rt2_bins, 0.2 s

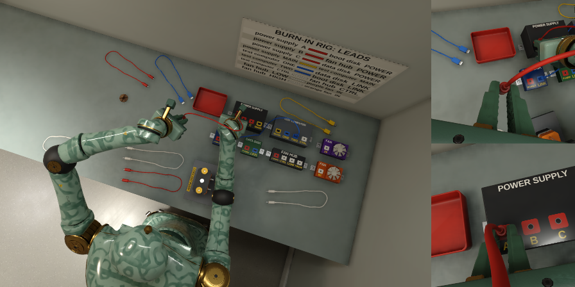R 743 -139 85, 56 -2 -83, -1 -100 2, 11. L 616 41 275, 51 -24 -82, -42 -91 0, 11. Base. Camera 385 -153 1272, 18 5 -98, 31 -95 1

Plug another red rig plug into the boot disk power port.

0 128 128 126 128 128 128 255 128 128 128 128 128 128 255 128 128 128
